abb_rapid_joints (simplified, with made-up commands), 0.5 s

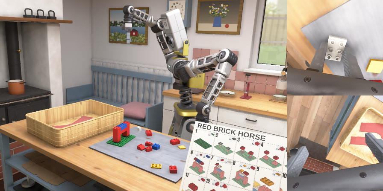R joints 156 4 -131 59 -21 106 -141, 399 -63 536, 0 0 -100, 0 100 0, 110. L joints 54 135 -121 120 87 -29 -101, 4 513 25, 0 0 -100, 98 17 0, 31. Torso joints 467. Base. Camera 393 1793 618, -6 -97 -24, -100 5 3
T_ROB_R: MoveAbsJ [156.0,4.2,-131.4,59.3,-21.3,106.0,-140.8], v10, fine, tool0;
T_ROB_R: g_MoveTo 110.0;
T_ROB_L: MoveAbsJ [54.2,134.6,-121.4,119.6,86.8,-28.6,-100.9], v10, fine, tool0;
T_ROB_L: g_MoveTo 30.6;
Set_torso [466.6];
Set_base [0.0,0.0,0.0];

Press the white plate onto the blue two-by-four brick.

T_ROB_R: MoveAbsJ [156.1,4.2,-131.3,59.2,-21.3,106.1,-140.8], v10, fine, tool0;
T_ROB_L: MoveAbsJ [44.4,133.7,-102.8,128.2,87.9,-34.5,-94.4], v200, fine, tool0;
T_ROB_L: g_MoveTo 0.0;
Set_base [-0.2,-0.1,0.0];
